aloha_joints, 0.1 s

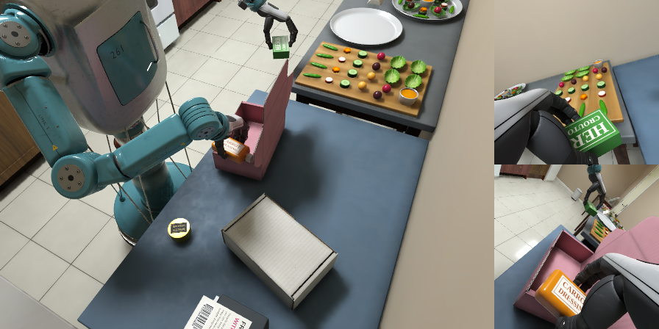R joints 46 30 -39 99 69 -80 -34, 475 -111 119, 0 0 -100, 23 97 0, 47, tips 15 15 124, 21 77 125, 4 78 125. L joints -3 63 1 125 37 -57 64, 461 357 142, 22 -29 -93, -93 -36 -10, 50, tips 15 -15 124, 21 -79 125, 4 -80 125. Torso joints 325. Base. Camera 763 -639 790, -26 57 -78, 93 36 -5
[-0.057, 1.101, 0.016, 2.181, 0.654, -0.997, 1.119, 0.52, 0.015, -0.015, 0.124, 0.021, -0.079, 0.125, 0.004, -0.080, 0.125, 0.811, 0.521, -0.678, 1.727, 1.209, -1.404, -0.586, 0.49, 0.015, 0.015, 0.124, 0.021, 0.077, 0.125, 0.004, 0.078, 0.125, 0.325, 0.000, 0.000, 0.000]

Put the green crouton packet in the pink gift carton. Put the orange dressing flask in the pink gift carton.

[0.099, 1.034, -0.151, 2.209, 0.622, -1.054, 1.094, 0.37, 0.016, -0.027, 0.123, 0.021, -0.071, 0.124, 0.004, -0.076, 0.124, 0.866, 0.397, -0.753, 1.620, 1.195, -1.405, -0.659, 0.34, 0.016, 0.027, 0.122, 0.021, 0.068, 0.124, 0.004, 0.075, 0.125, 0.325, 0.000, 0.000, 0.000]
